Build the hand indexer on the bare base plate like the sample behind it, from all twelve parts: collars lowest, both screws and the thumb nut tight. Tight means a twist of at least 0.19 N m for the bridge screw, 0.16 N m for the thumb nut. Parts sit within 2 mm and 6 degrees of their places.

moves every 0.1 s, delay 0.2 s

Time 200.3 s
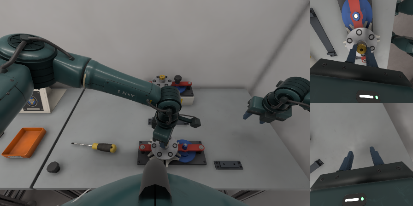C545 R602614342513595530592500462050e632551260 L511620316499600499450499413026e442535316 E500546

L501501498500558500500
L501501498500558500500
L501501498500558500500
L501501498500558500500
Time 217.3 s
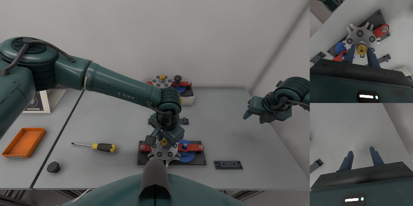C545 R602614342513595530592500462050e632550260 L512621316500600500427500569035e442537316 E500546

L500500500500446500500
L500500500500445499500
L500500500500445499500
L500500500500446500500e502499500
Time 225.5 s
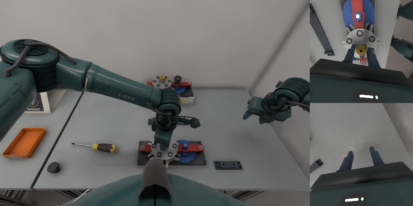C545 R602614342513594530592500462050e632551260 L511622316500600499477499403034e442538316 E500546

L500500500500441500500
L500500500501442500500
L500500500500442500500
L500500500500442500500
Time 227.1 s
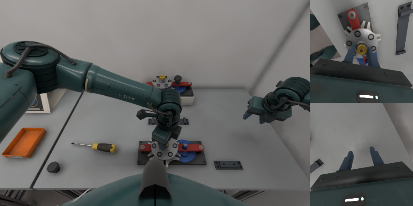C545 R602614342513595530592500462050e632550260 L512622316500600499551501586034e442539316 E500546

hold
hold
L500500500500501500500
L500500500500517500500
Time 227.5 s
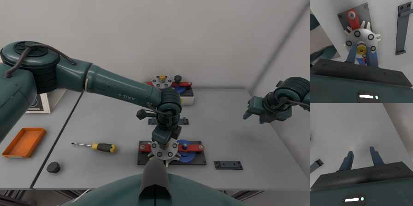C545 R602614342513595530592500462050e632550260 L512622316500600499551501586027e442539316 E500546

L500500500500538500500
L500500500500551500500
L500500500500554500500
L500500500500554500500
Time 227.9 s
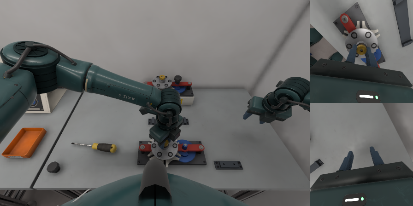C545 R602614342513595530592500462050e632550260 L512622316500600499577501564027e442539316 E500546

L500500500500554500500
L500500500500554500500e502497499
L500500500500554500500
L500500500500554500500
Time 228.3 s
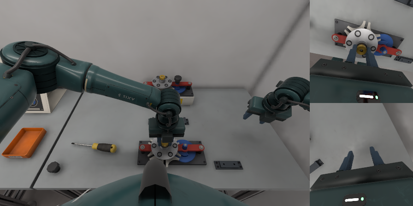C545 R602614342513595530592500462050e632550260 L512622316500600499600500492027e442539316 E500546

L501500500500554500500
L501500500500555500500
L501500500500555500500
L501500500500554500500
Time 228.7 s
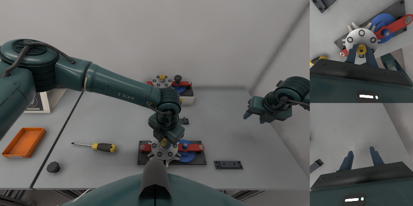C545 R602613342513595530592500462050e633550260 L511622316500600499565499424027e442538316 E500546

L501500499500554500500e503496500
L501500499500554500500
L501500499500553500500
L501500499500554500500
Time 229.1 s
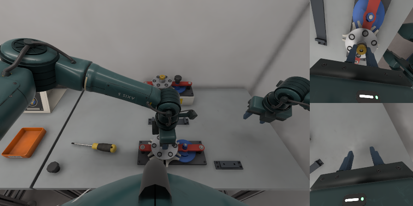C545 R602614342513594530592500462050e633550260 L511622316500600499493499400027e442538316 E500546

L501500499500554500500
L501500499500554500500
L501500499500554500500
L501500498500554500500
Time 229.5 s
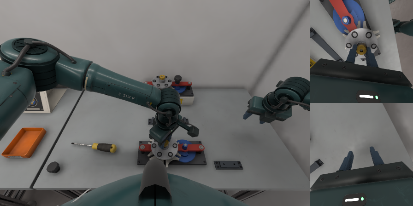C545 R602614342513595530592500462050e632550260 L511622316500600499426499433027e442537316 E500546

L501500498500554500500
L501500498500554500500
L500500498500554500500
L500500498500547500500e503498500
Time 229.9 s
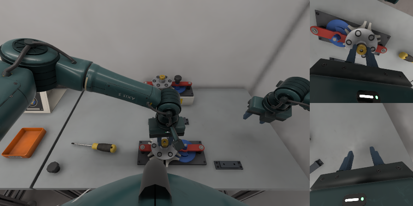C545 R602614342513595530592500462050e632550260 L511622316500600499400500504027e442537316 E500546

L500500498500539501500
L500500499500533501500
L501500500500531500500
L501500500500521500500
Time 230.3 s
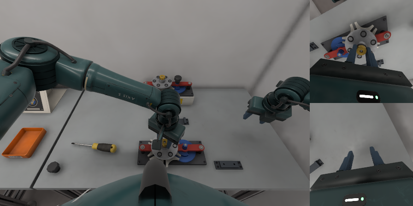C545 R602614342513594530592500462050e633550260 L511622316500600500421500562027e443537316 E500546

L501500500500510500500
hold
hold
L501500500500500500511
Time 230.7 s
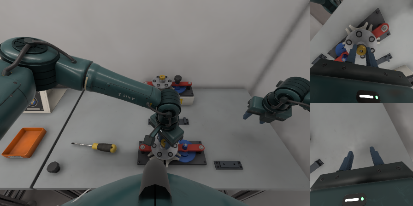C545 R602614342513595530592500462050e633550260 L511622316500600500439500579026e443537316 E500546

hold
hold
hold
hold
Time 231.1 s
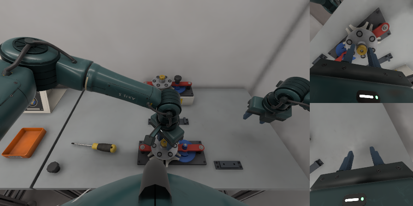C545 R602614342513595530592500462050e632550260 L512622316500600500439500579037e443537316 E500546

hold
L500499500
L498489499
L496478499500500500521
L491477499500492499500
L485484498501482499500
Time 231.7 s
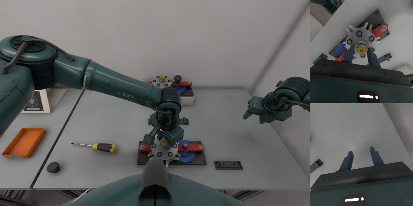C545 R602614342513595530592500462050e632550260 L511619316499600500439500579037e442536316 E500546

L480493497502472499500
L477498497502466498500e478492496
L474501496502463498500e476493495
L472503496502462498500
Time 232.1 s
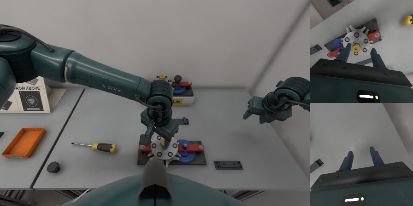C545 R602614342513595530592500462050e632550260 L505613315501600502418500558058e435531315 E500546

L470503496502462498500
L470503496502462498500
L470503496502462498500
L470503495502462499500
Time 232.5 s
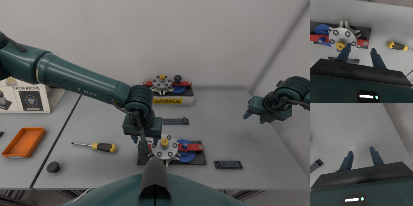C545 R602613342513595530592500462050e632550260 L493614314502600506400501508058e424529313 E500546

L470503495502462499500
L470503496503462498500e477500489
L469503496503462498500
L470503496503462498500
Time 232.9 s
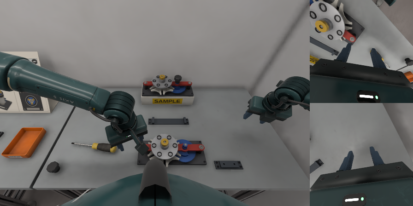C545 R602613342513595530592500462050e632550260 L480615312499600509411504455058e413530309 E500546

L469504495502462498500
L469503495502462498500
L469503495502462498500
L470503495503462497500
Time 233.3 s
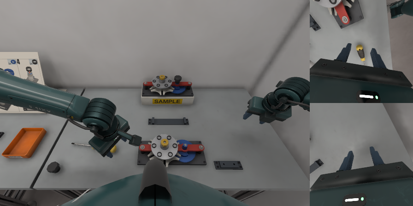C545 R602614342513595530592500462050e632550260 L468617310496599512448508415058e402532303 E500546

L470503495504462496500e473506476
L470503495505463495500e473505473
L470503496505463494500e472506469
L470503495505463493500
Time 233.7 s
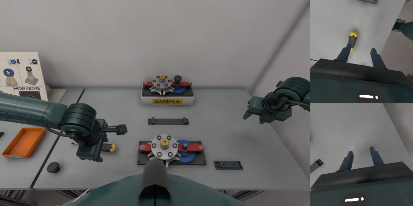C545 R602614342513595530592500462050e632550260 L455618308494599514500514401058e391535294 E500546

L471503495505464493500
L470503496505463494500
L470502496505463494500
L469502495505463493500
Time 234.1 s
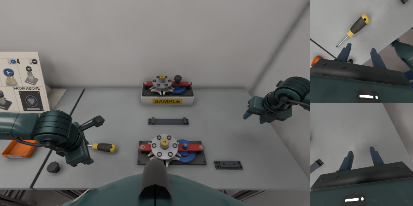C545 R602614342513594530592500462050e633550260 L443619307495598518551518416058e379538280 E500546

L470503495505463493500
L470503495505464494500
L470503496505464494500
L470502495506463494500
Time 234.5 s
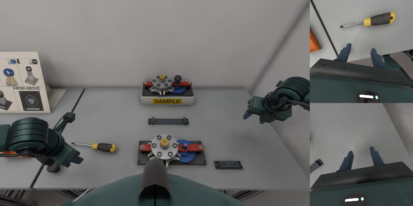C545 R602614342513594530592500462050e633550260 L431620305494597522588516456058e371541264 E500546

L469502495506463494500
L471503495505463493500
L474505496505464493500
L478507496505467494500
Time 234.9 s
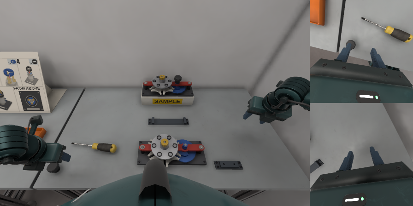C545 R602614342513595530592500462050e632550260 L418621303490596525599508508058e368541249 E500546

L483513497503478497500
L488519498501490499500
L494517499
L497509499
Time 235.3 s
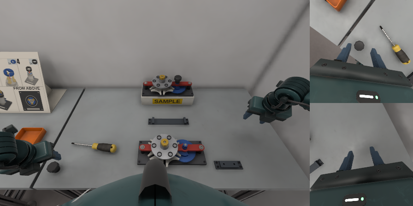C545 R602614342513594530592500462050e632550260 L410625302486596525589500546058e367541242 E500546

L499503500
hold
hold
hold
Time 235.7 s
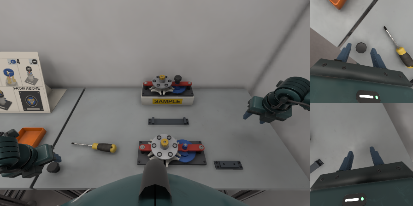C545 R602614342513594530592500462050e632550260 L409629302486596525588500547058e367541243 E500546

hold
L501507499
L502515498500499500500
L502517498
L501514499
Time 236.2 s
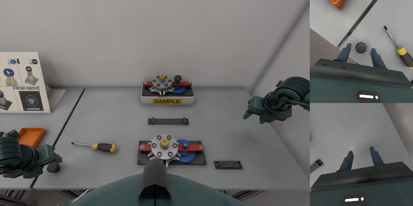C545 R602614342513594530592500462050e632550260 L409631302486596525588500547058e367542243 E500546

L500510500
L500508500
hold
hold
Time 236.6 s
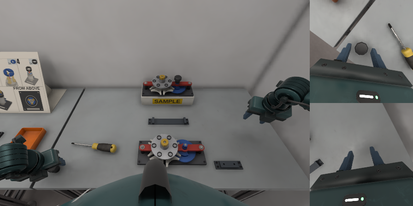C545 R602614342513595530592500462050e632550260 L409636301486596525588500547058e368543247 E500546

hold
L500500500500500500460
L500500500500500500460
L500500500500500500460
L500500500500500500460
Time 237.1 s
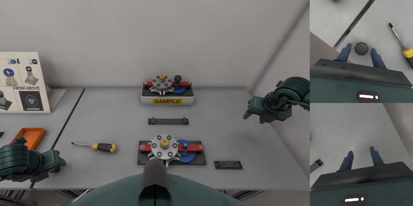C545 R602614342513595530592500462050e632550260 L409637301486596525588500547055e368543248 E500546

L500500500500500500462
hold
hold
hold
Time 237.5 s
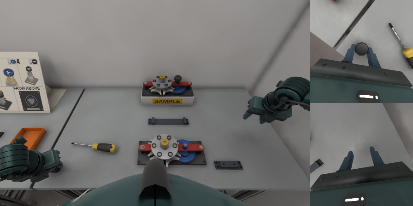C545 R602614342513595530592500462050e632550260 L409637301486596525588500547036e368543248 E500546

L501488500
L505476501500501499500
L516472503500506500500
L529476505500512500500
L543483507500518500500
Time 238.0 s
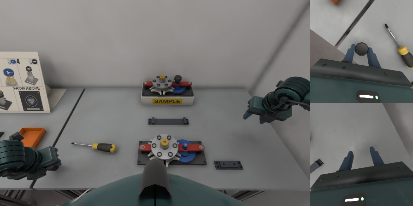C545 R602614342513594530592500462050e632550260 L411630301487596525589500546036e367542245 E500546

L552488509500521500500e507504543
L557490508500523500500e513502554
L557490508500523500500
L557491508500522500500
